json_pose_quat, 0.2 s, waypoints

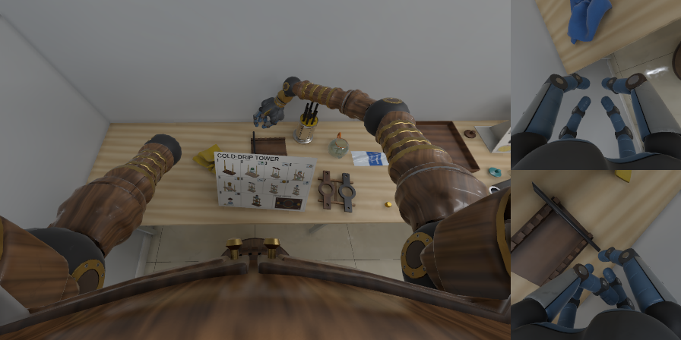R 799 -45 104, 1 45 -89, 100 5 3, 0, tips 0 34 120, 20 0 179, 0 35 179, -20 0 179. L 206 613 212, 37 31 -87, 33 -93 -19, 38, tips 0 29 179, 29 0 179, 0 -29 179, -29 0 179. Base. Camera 101 0 951, 45 -1 -89, -2 -100 0
{"right": {"position": [0.799, -0.045, 0.104], "rotation": [0.157, -0.668, -0.706, -0.172], "gripper": 0.000, "thumb": [0.000, 0.034, 0.120], "index": [0.020, 0.000, 0.179], "middle": [0.000, 0.035, 0.179], "ring": [-0.020, 0.000, 0.179]}, "left": {"position": [0.206, 0.613, 0.212], "rotation": [0.132, -0.958, -0.141, -0.213], "gripper": 0.038, "thumb": [0.000, 0.029, 0.179], "index": [0.029, 0.000, 0.179], "middle": [0.000, -0.029, 0.179], "ring": [-0.029, 0.000, 0.179]}, "base": [0.000, 0.000, 0.000]}

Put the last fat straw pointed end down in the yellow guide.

{"right": {"position": [0.800, -0.041, 0.094], "rotation": [0.154, -0.682, -0.698, -0.152], "thumb": [0.000, 0.034, 0.122], "index": [0.020, 0.000, 0.180], "middle": [0.000, 0.034, 0.179], "ring": [-0.020, 0.000, 0.180]}, "left": {"position": [0.205, 0.613, 0.212]}}
